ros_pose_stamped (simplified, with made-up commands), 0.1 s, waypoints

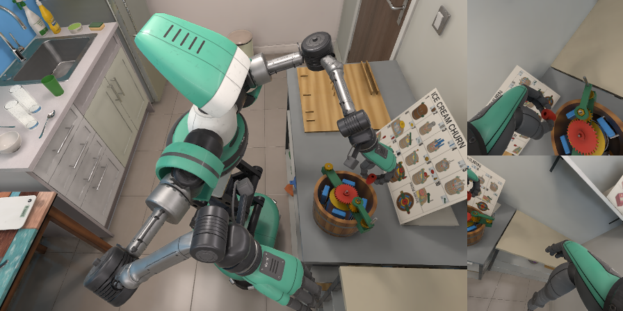R 348 -414 430, 0 0 -100, 100 -1 0, 96, tips 15 -12 123, 21 106 124, 4 106 125, -13 107 122, -28 104 102. L 535 -23 262, -4 6 -100, -100 8 5, 17, tips 16 -30 124, 24 -64 125, 6 -61 125, -10 -43 56, -22 -42 51. Base. Camera 368 -540 1004, -29 53 -80, 94 32 -13
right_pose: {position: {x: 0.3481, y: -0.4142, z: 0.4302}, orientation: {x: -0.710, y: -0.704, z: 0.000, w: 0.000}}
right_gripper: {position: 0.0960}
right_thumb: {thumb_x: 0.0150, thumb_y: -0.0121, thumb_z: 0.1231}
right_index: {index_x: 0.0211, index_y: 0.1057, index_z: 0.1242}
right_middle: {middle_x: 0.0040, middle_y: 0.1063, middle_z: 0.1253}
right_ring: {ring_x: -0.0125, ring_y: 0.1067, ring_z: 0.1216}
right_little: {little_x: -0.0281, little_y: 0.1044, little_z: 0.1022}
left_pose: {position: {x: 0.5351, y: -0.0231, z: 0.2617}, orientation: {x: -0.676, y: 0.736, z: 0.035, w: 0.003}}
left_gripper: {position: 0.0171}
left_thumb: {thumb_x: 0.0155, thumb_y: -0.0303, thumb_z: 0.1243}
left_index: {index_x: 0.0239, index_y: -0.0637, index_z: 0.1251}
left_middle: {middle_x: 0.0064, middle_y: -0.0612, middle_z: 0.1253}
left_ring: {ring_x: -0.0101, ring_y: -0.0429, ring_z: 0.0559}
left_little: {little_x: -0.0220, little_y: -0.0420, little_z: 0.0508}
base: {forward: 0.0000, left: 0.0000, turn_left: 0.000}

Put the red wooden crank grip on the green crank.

right_pose: {position: {x: 0.3480, y: -0.4140, z: 0.4300}, orientation: {x: -0.707, y: -0.707, z: 0.000, w: 0.000}}
right_thumb: {thumb_x: 0.0149, thumb_y: -0.0120, thumb_z: 0.1231}
left_pose: {position: {x: 0.5470, y: -0.0795, z: 0.2761}, orientation: {x: -0.662, y: 0.748, z: 0.034, w: 0.005}}
left_gripper: {position: 0.0024}
left_thumb: {thumb_x: 0.0162, thumb_y: -0.0443, thumb_z: 0.1201}
left_index: {index_x: 0.0228, index_y: -0.0575, index_z: 0.1234}
left_middle: {middle_x: 0.0060, middle_y: -0.0537, middle_z: 0.1224}
left_ring: {ring_x: -0.0102, ring_y: -0.0432, ring_z: 0.0558}
left_little: {little_x: -0.0215, little_y: -0.0416, little_z: 0.0511}
base: {forward: 0.0001, left: -0.0003, turn_left: 0.000}
